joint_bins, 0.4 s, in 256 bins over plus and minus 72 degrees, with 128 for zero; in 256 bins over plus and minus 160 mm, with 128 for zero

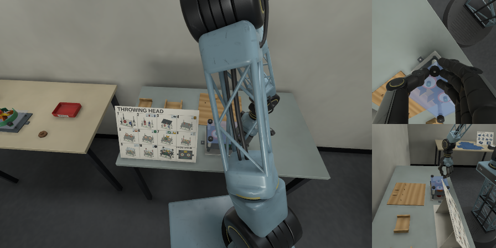R joints -25 33 -54 136 52 34 164, 466 -159 972, 0 0 -100, -58 82 0, 23, tips 0 -23 176, 30 18 177, 0 23 178, -30 18 177. Torso joints 569. Base. Camera 15 195 1714, 61 -8 -79, -12 -99 0

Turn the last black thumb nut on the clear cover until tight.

128 128 128 128 128 128 128 54 128 121 128 128 133 128 128 137 128 128 132 128 128 128 128 128
